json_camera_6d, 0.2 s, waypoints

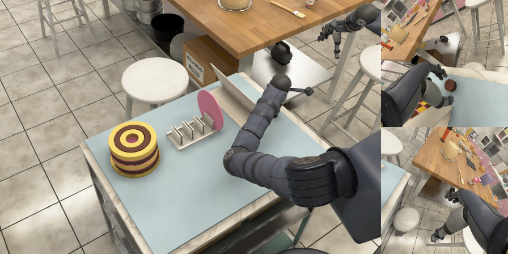R 531 -308 1457, 0 67 74, -31 -70 64, 96, tips 15 -12 123, 21 106 124, 4 106 125, -13 107 122, -28 104 102. L 344 -83 1494, 0 68 73, -24 71 -66, 52, tips 15 -13 124, 24 -80 125, 6 -80 125, -10 -40 66, -21 -39 59. Base. Camera 1128, 0 -67 -74
{"right": {"position": [0.531, -0.308, 1.457], "rotation": [-0.950, 0.229, -0.211, -0.312, -0.702, 0.641], "gripper": 0.096, "thumb": [0.015, -0.012, 0.123], "index": [0.021, 0.106, 0.124], "middle": [0.004, 0.106, 0.125], "ring": [-0.013, 0.107, 0.122], "little": [-0.028, 0.104, 0.102]}, "left": {"position": [0.344, -0.083, 1.494], "rotation": [0.972, 0.174, -0.160, -0.237, 0.711, -0.662], "gripper": 0.052, "thumb": [0.015, -0.013, 0.124], "index": [0.024, -0.080, 0.125], "middle": [0.006, -0.080, 0.125], "ring": [-0.010, -0.040, 0.066], "little": [-0.021, -0.039, 0.059]}, "base": [0.000, 0.000, 0.000]}

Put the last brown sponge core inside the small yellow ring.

{"right": {"position": [0.530, -0.308, 1.455], "rotation": [-0.950, 0.229, -0.212, -0.312, -0.701, 0.641], "gripper": 0.096, "thumb": [0.015, -0.012, 0.123], "index": [0.021, 0.106, 0.124], "middle": [0.004, 0.106, 0.125], "ring": [-0.013, 0.107, 0.122], "little": [-0.028, 0.104, 0.102]}, "left": {"position": [0.339, -0.086, 1.519], "rotation": [0.972, 0.172, -0.160, -0.235, 0.718, -0.655], "gripper": 0.051, "thumb": [0.015, -0.014, 0.124], "index": [0.024, -0.080, 0.125], "middle": [0.006, -0.080, 0.125], "ring": [-0.010, -0.040, 0.066], "little": [-0.021, -0.039, 0.059]}, "base": [0.000, 0.000, 0.000]}
